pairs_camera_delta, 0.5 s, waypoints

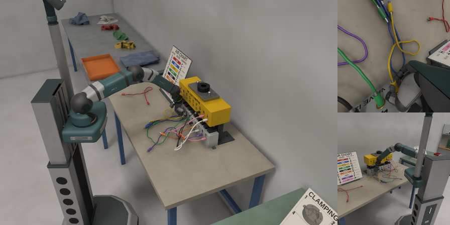R 116 35 2076, 63 76 17, -38 10 92, 1, tips 19 35 105, 19 58 107, 7 45 63. Base. Camera 2060, -1 -83 -56

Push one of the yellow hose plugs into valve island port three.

position x=+4 y=-3 z=+1 rotation rx=+0.5 ry=+0.4 rz=-0.2 grip=-1 thumb thumb_x=+1 thumb_y=+19 thumb_z=-11 index index_x=+4 index_y=-19 index_z=-12 middle middle_x=+0 middle_y=+0 middle_z=+0
